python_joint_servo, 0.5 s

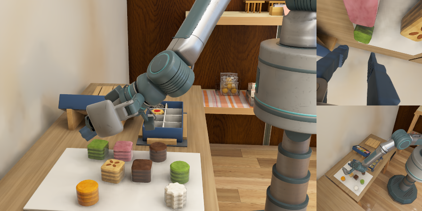R joints -69 71 65 101 -43 -60, 468 681 85, 78 14 -62, -19 98 -1, 53. Torso joints 307. Base. Camera 39 1263 416, 37 -86 -35, -92 -39 0
arm.servo_j([-1.208, 1.231, 1.137, 1.765, -0.756, -1.056])
arm.gripper.move(0.053)
torso.move(0.307)
base.move(0.000, 0.000, 0.000)

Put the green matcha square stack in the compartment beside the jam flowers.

arm.servo_j([-1.208, 1.244, 1.130, 1.769, -0.765, -1.045])
